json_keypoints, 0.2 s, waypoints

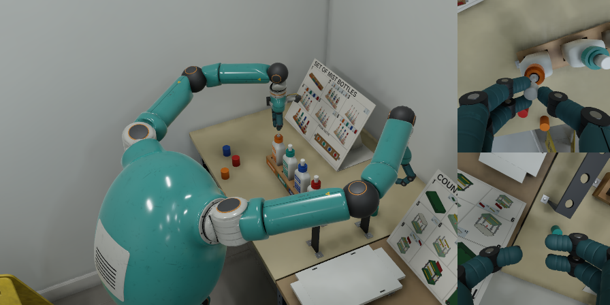R 585 -359 1033, 1 -1 -100, -21 98 -1, 22, tips 0 -20 129, 12 19 131, -12 19 130. L 582 136 992, 5 6 -100, -62 -78 -8, 5, tips 0 12 144, 12 -12 146, -12 -9 145. Base. Camera -435 -943 2078, 45 63 -63, 77 -63 -8
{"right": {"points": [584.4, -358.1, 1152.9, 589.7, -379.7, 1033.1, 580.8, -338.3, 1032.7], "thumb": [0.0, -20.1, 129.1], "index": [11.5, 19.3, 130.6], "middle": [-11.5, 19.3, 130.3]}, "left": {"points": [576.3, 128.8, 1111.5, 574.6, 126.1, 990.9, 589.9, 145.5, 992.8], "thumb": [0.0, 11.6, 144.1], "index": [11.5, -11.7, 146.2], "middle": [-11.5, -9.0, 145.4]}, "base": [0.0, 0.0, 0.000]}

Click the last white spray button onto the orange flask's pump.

{"right": {"points": [584.6, -358.0, 1152.7, 589.9, -379.7, 1032.9, 581.0, -338.2, 1032.6], "thumb": [0.0, -20.7, 129.2], "index": [11.5, 19.1, 130.6], "middle": [-11.5, 18.9, 130.6]}, "left": {"points": [576.4, 128.9, 1096.3, 576.2, 128.0, 975.9, 588.5, 143.7, 977.4], "thumb": [0.0, 5.4, 141.6], "index": [11.5, -4.5, 143.7], "middle": [-11.5, -5.7, 143.9]}, "base": [0.1, 0.0, 0.000]}
